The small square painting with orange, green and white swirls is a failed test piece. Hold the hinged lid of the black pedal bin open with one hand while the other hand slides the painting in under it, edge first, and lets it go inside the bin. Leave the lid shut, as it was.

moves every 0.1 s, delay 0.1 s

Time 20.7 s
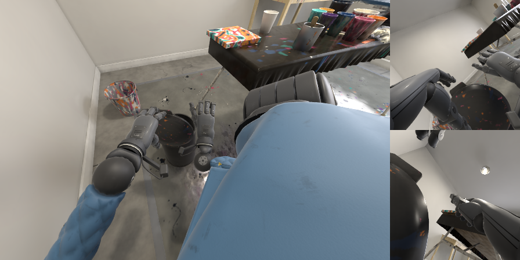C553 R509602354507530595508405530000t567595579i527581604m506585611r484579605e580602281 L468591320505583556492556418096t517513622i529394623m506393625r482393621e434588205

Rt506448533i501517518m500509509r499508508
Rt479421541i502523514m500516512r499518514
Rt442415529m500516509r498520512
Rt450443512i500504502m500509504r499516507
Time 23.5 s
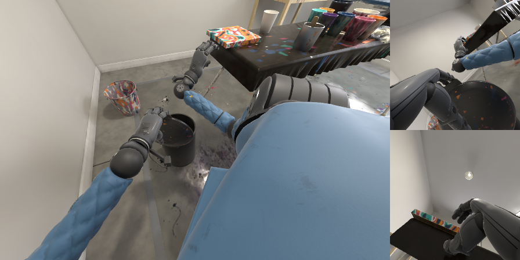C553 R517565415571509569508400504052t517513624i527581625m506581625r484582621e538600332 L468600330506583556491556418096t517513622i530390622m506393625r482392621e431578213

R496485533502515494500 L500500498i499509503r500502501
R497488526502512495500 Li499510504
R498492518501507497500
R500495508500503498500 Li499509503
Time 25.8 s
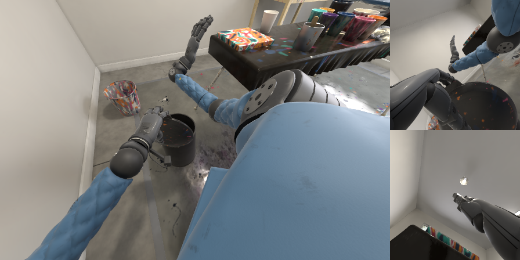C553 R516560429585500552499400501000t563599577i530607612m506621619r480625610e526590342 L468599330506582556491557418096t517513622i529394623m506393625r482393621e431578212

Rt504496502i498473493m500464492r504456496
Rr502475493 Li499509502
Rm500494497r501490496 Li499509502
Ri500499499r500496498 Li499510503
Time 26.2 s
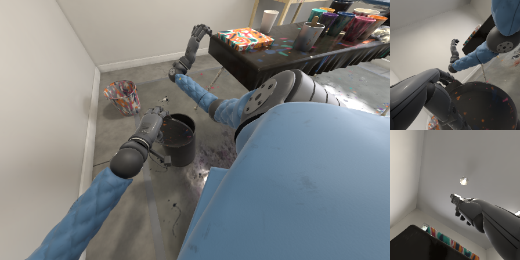C553 R516560429585500552499400501000t567595579i527581605m506586611r484581607e526590342 L468599330506583556491556418096t517513622i529396623m506393625r482393621e431578212

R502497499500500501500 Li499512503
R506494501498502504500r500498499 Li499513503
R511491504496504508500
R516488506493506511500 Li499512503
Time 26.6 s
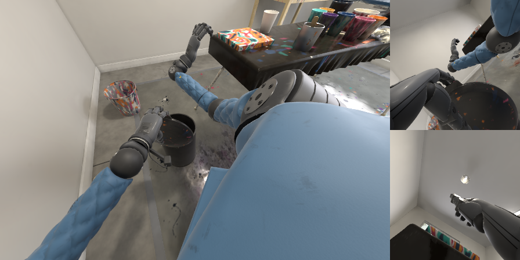C553 R519558430587507550506400503000t567595579i527581605m506585611r484579606e524589343 L468599330506582556491557418096t517513622i529398624m506393625r482393621e431578212

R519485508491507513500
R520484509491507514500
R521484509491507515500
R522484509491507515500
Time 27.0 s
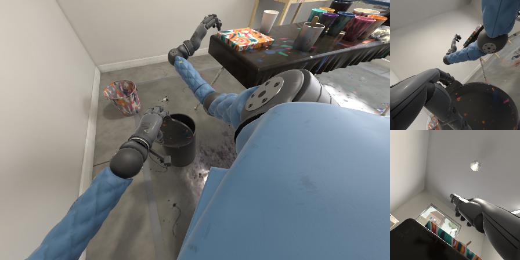C553 R526554434588528539524404514000t567595579i527581605m506585611r484579606e520585346 L468599330506582556491557418096t517513622i529398624m506393625r482393621e431578212

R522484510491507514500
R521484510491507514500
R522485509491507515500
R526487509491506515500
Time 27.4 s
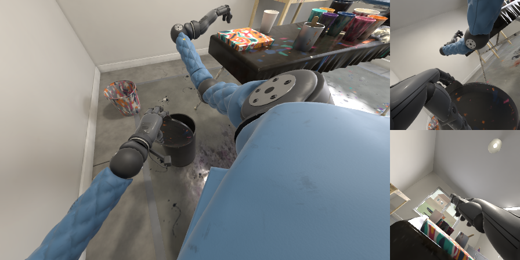C553 R536548438581554522550416523000t567595579i527581605m506585611r484579606e514570353 L468599330506582556491557418096t517513622i529398624m506393625r482393621e431578212

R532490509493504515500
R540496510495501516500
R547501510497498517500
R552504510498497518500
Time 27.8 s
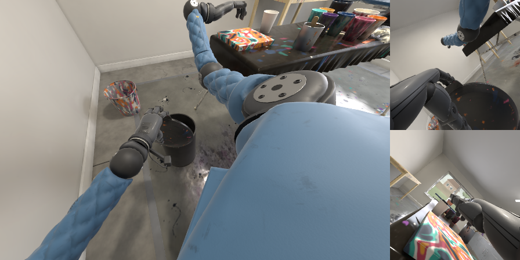C553 R553548443565574514569434529000t567595579i527581605m506585611r484579606e518561358 L468599330506582556491557418096t517513622i529398624m506393625r482393621e431578212

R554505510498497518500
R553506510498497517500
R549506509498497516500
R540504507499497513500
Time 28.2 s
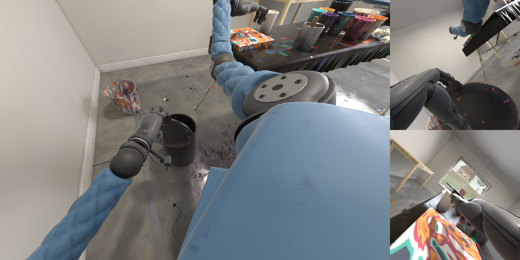C553 R575552448543589514583455534000t567595579i527581605m506585611r484579606e528555362 L468599330506582556491557418096t517513622i529398625m506393625r482393621e431578212

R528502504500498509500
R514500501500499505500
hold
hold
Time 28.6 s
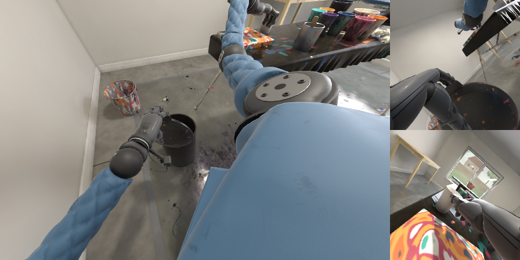C553 R582553449534593514586463536000t567595579i527581605m506585611r484579606e533551363 L468599330506582556491557418096t517513622i529398625m506393625r482393621e431578212

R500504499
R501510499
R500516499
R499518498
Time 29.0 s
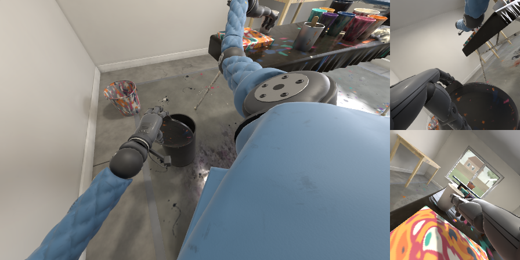C553 R582558449534593514586463536000t567595579i527581605m506585611r484579606e532554362 L468599330506582556491557418096t517513622i529398625m506393625r482393621e431578212

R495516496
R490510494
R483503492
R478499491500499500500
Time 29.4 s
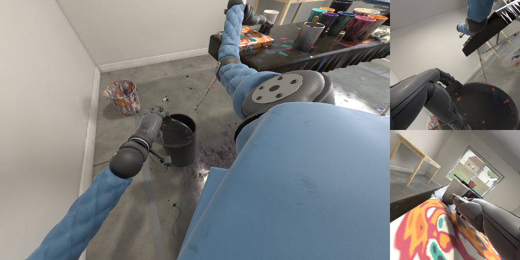C553 R579563448535593514586463536000t567595579i527581605m506585611r484579606e531559361 L468599330506582556491557418096t517513622i529398625m506393625r482393621e431578212

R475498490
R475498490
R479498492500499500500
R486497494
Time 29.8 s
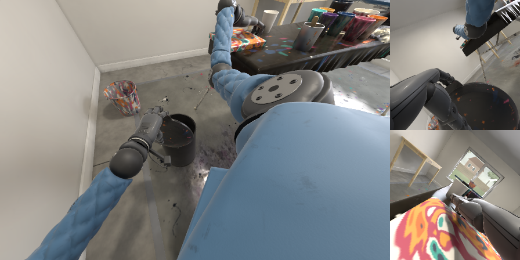C553 R567563444534593515585462537000t567595579i527581605m506585611r484579606e523564358 L468599330506582556491557418096t517513622i529398625m506393625r482393621e431578212

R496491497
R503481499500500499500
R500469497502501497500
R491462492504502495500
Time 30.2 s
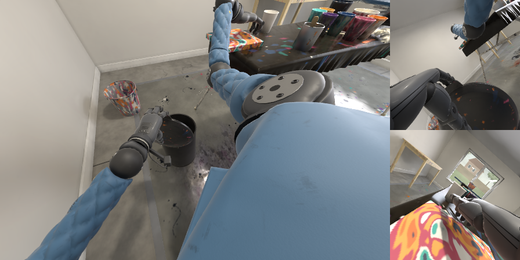C553 R566556443536592516584460537000t567595579i527581605m506585611r484579606e522561359 L468599330506582556491557418096t517513622i529398625m506393625r482393621e431578212

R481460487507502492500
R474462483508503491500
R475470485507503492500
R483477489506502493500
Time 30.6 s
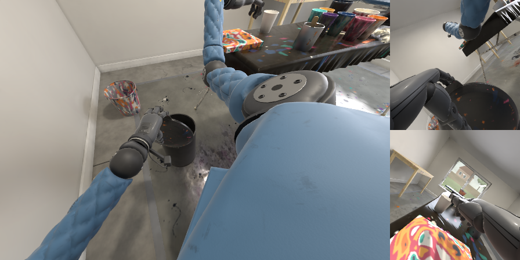C553 R558542439547585523580448529000t567595579i527581605m506585611r484579606e519561358 L468599330506582556491557418096t517513622i529398625m506393625r482393621e431578212

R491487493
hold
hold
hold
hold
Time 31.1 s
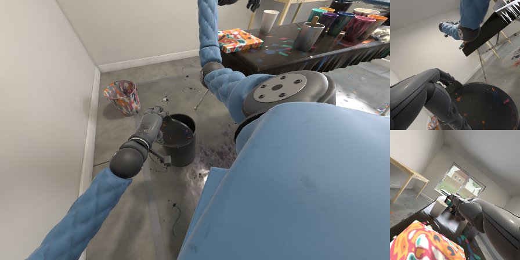C553 R554538437551582525578443527000t567595579i527581605m506585611r484579606e517562358 L468599330506582556491557418096t517513622i529398625m506393625r482393621e431578212

hold
Rt507491505i500503506m500501501
Rt511464524i501510516m500503504r500504504
Rt496433540i502523517m500513511r499513511
Rt459413539m500516511r498521514
Rt445427521i501509504m500516508r499519510
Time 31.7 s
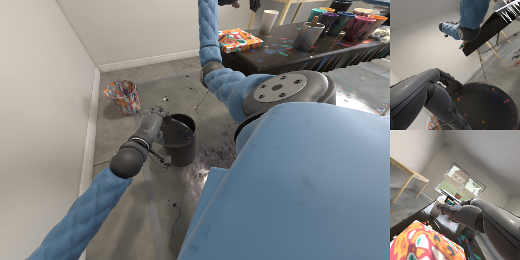C553 R554538437551582525578444527051t566533618i529603623m506598621r483593617e517562358 L468599330506582556491557418096t517513622i529398625m506393625r482393621e431578212

Rt454455504r499514504
Rt479479496i500501500m500505501
Rt489492497
Rt495497499r500501500
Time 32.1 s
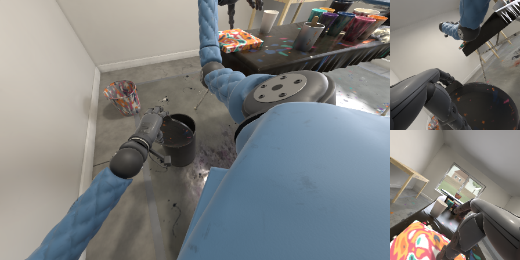C553 R554538437551582525578444527096t520488622i529604624m506607624r482607621e517562358 L468599330506582556491557418096t517513622i529398625m506393625r482393621e431578212

Rt496503501i500499500m500499500r500499500
R493499496502500497500t499514502i499495500m500493500r501493500
R482499491503499494500t500518501i499490500m500488500r501488500
R469500486505498490500i499490499m500488500r501489500
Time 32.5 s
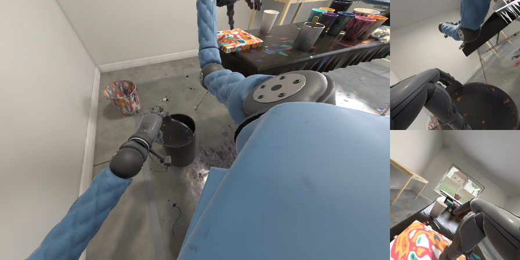C553 R551538435554579527575440526082t517500624i528596625m506601624r483600621e516565356 L468599330506582556491557418096t517513622i529398625m506393625r482393621e431578212

R459499481507498486500t500510500i499491499m500488500r501489500
R453501479508498484500t500507500i499489500m500488500r501488500 L499503499
R452501479508498484500t500506500i499494500m500488500r501489500
R457503480508498484500i499494500m500495500r500495500
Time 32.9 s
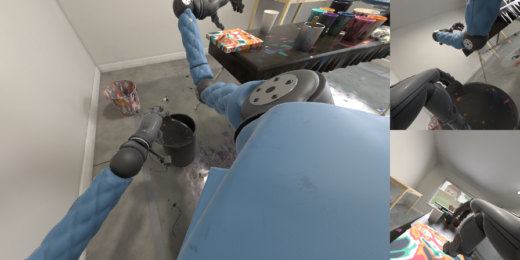C553 R532538428569561537559421520057t517510623i527584625m506585624r484585621e512576349 L468599330506582556491557418096t517513622i529398625m506393625r482393621e431578213

R463507482508498484500t499501500i500499500m500501500r500496500 L500503499
R474514485507499484500t500506500i500496500m500499500
R485520488506499483500t500499500i500499500m500499500
R493524490506499483500t500505500i500496500m500497500
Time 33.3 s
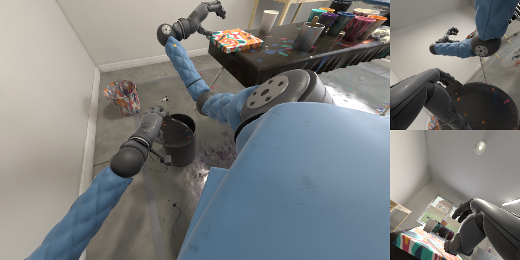C553 R520543422581538545536408512051t517514623i527581625m506583625r484581621e516586344 L468599331506582556491557418096t517513622i529398625m506393625r482393621e431578213

R496526491506500483500t500498500i500501500m500498500
R496527491506500483500i500501500
R497526492506500483500t500498500i500501500 L500503499
R497522493505500486500
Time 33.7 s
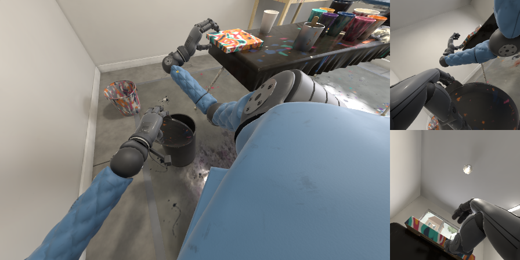C553 R518555418587511548510401504052t517513623i527581625m506581625r484581621e526594339 L468599331506582556491557418096t517513622i529398625m506393625r482393621e431578213

R498516494504500489500
R499509496502500494500
R501502498501500498500
hold
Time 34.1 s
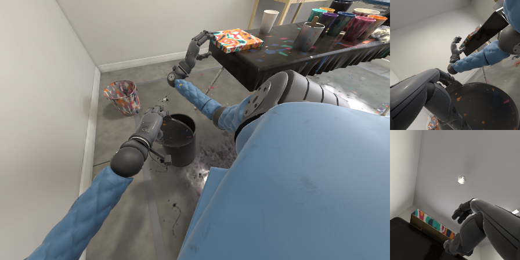C553 R517560417588500548500400500052t517513623i527581625m506581625r484581621e530595337 L468599331506582556491557418096t517513622i529398625m506393625r482393621e431578213

hold
R506498503t500501500i500499500m500499500r500499500
R513498506t500505500i500495500m500495500r500495500
R521498510 L500503499
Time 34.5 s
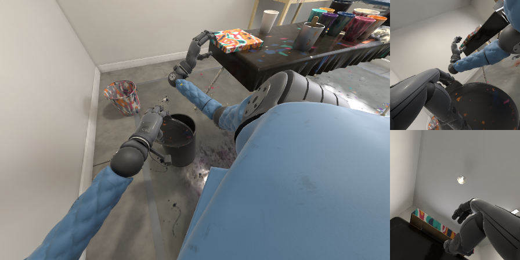C553 R520559419588500548500400500049t517514624i526579625m506580625r484580621e532595338 L468599331506582557491557418096t517513622i529398625m506393625r482393621e431578213

R524498512t500505500i500495500m500495500r500495500
R522498511t500504500i500495500m500495500r500495500
R516498508t500504500i500495500m500495500r500495500
R509499504i500495500m500495500r500495500
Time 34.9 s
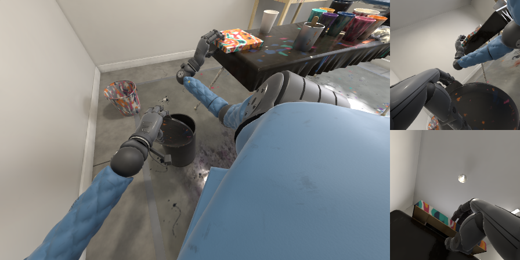C553 R529559424588500548500400500037t517520624i526573625m506573625r485573621e537594339 L468599331506582557491557418096t517513622i529398625m506393625r482393621e431578213

R503498500t500504500i500495500m500495500r500495500
Rt500504500i500495500m500495500r500495500
Rt500504500i500495500m500495500r500495500
Rt500504500i500495500m500495500r500494500
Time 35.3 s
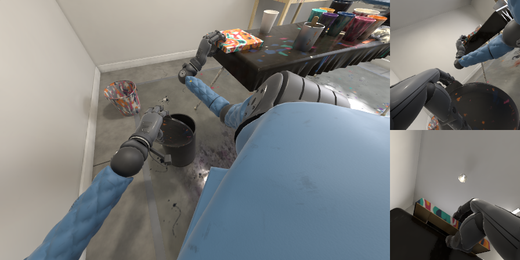C553 R529559424588500548500400500027t517524624i525567625m506567625r486567621e537594339 L468599331506582557491557418096t517513622i529398625m506393625r482393621e431578213

Rt500504500i500500499m500499500r501494500
Rt500504500i500501500m500501500r500500499
Rt500504500r500501499
Rt500505500
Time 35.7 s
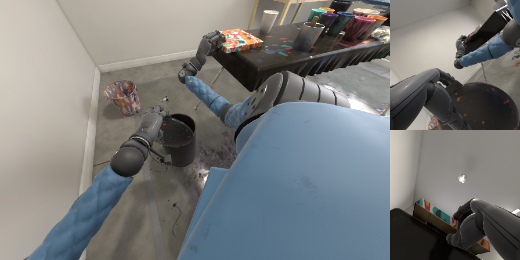C553 R529559424588500548500400500022t517528624i525567625m506567625r486567621e537594339 L468599331506582557491557418096t517513622i529398625m506393625r482393621e431578213

Rt500505500
Rt500505500
Rt500504500
Rt500506498i500495499m500497499
R500495499501500498500t501516494i499489497m500494498r500497499
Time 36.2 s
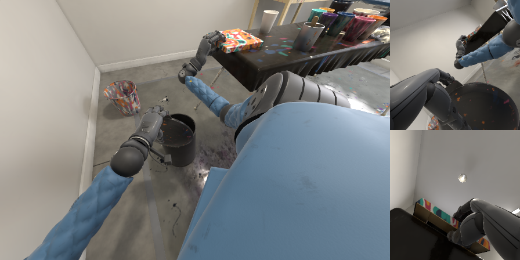C553 R529560424588500548500400500018t517533624i525568625m506568625r486567621e537594339 L468599331506582557491557418096t517513622i529398625m506393625r482393621e431578213

R498490498502500496500t503525490i499484495m500491497r500496499
R494482495503500494500t503526489i499485495r500496499
R488476492503499493500t503526489i499484495m500492497
R478475490500496495500m500491497r500495499
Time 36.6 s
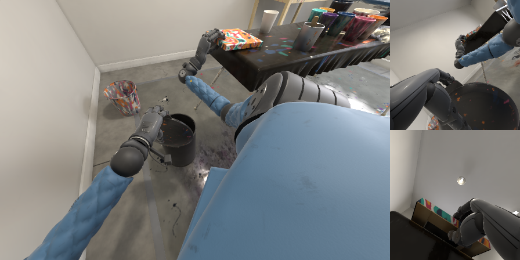C553 R527555423587493548493400498015t517535623i525566625m506566625r486567621e538593340 L468599331506582557491557418096t517513622i529398625m506393625r482393621e431578213

R467477488497491498500
R458480486494487501500t503524490
R453483485492486502500
R451484486492485502500
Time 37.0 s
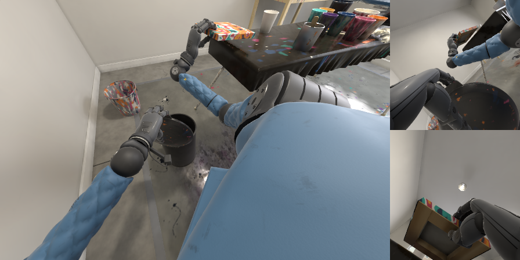C553 R514547419581495558492400502014t517535623i525566625m506566625r486566621e535594339 L468599331506582557491557418096t517513622i529398625m506393625r482393621e431578213

R452485486492484503500
R455488486491484503500
R460492486491485503500
R467498487491486503500
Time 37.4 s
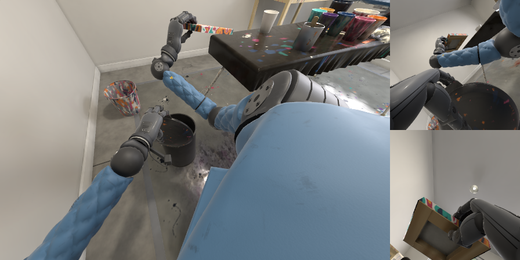C553 R490542414563510577496401516014t517535623i525566625m506566625r486566621e521596336 L468599331506582557491557418096t517513622i529398625m506393625r482393621e431578213

R475505487490486503500
R485512487489487504500
R494517486488488504500
R500520485487488503500
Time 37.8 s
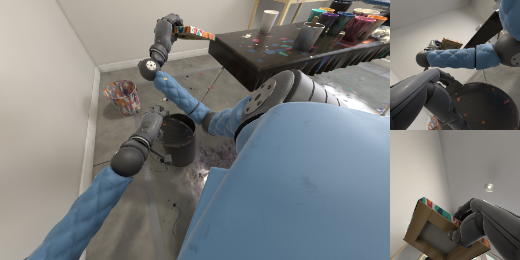C553 R480547409545527585497405532014t517535623i525566625m506566625r486566621e519600330 L468599331506582557491557418096t517513622i529398625m506393625r482393621e431578213

R503520484488488503500
R504521485488488503500
R504521485487488503500
R503521485487489503500
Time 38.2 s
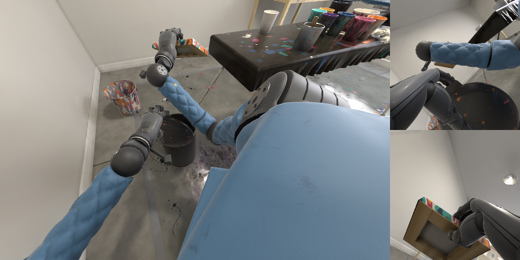C553 R480558403527546584494413550014t517535623i525566625m506566625r486566621e525606322 L468599331506582557491557418096t517513622i529398625m506393625r482393621e431578213

R504521485488489503500
R504521486487488503500
R504521486487488504500e516506491
R503521486487489504500e517505491
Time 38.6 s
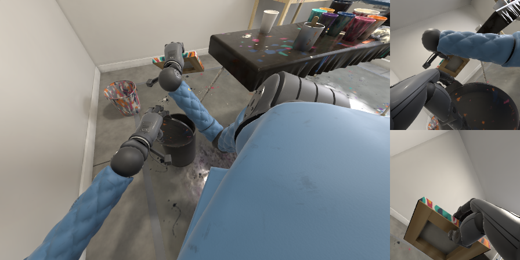C553 R480569396510564576488425565014t517535623i525566625m506566625r486566621e532609316 L468599331506582557491557418096t517513622i529398625m506393625r482393621e431578213

R503521486487489503500
R504521486487488503500
R504522486487488503500
R503522487487488504500
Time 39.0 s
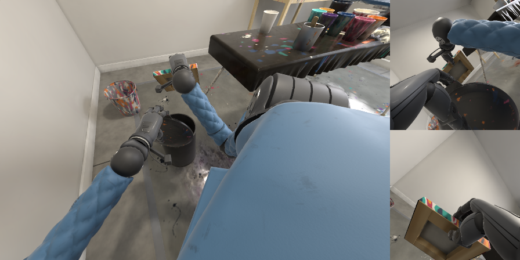C553 R481580390493578562478439576014t517535623i525566625m506566625r486566621e539611312 L468599331506582557491557418096t517513622i529398625m506393625r482393621e431578213

R503522487487488504500
R503522487487489503500
R503521487487489503500
R503518488489490503500
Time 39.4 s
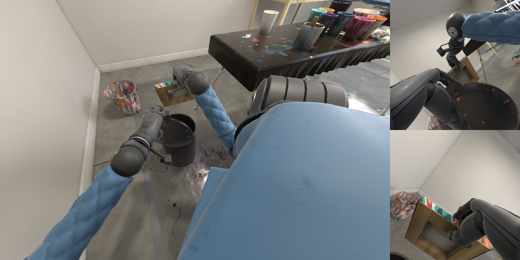C553 R482591384480588542467453582014t517535623i525566625m506566625r486566621e547611308 L468599331506582557491557418096t517513622i529398625m506393625r482393621e431578213

R503514491492492503500
R501507495495495502500
R501501498
hold
